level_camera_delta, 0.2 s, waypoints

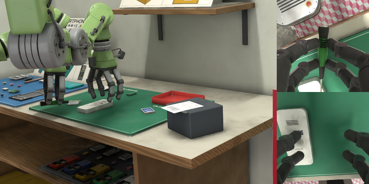R -133 364 1466, 0 100 -1, 69 -1 -73, 64, tips 18 -40 147, 18 40 147, -18 40 147, -18 -40 147. L -304 368 1458, -13 99 -10, -36 5 93, 7, tips 18 11 146, 18 -11 146, -18 -11 146, -18 10 145. Base. Camera 1245, -2 24 97, 100 7 0

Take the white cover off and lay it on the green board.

R488500538502497500501t500500500i500500499m500500499r500500499 L500500500500500500493t500485493i500522489m500520490r500480490 B500500500
